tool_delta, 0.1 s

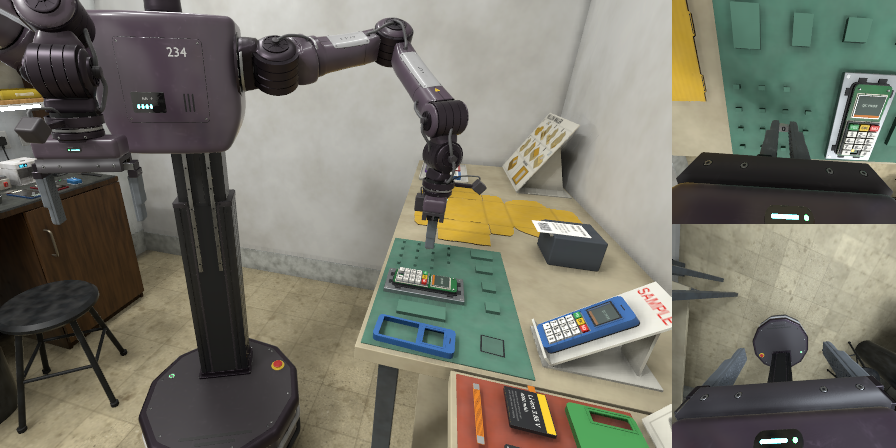R -370 218 525, 0 100 0, -99 0 -16, 110. L 233 373 765, 0 100 0, -32 0 -95, 13. Base. Camera 1276, 1 40 92, 100 -2 0

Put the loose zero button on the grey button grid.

R500500500500500500500 L481553497500500499497 B500500500
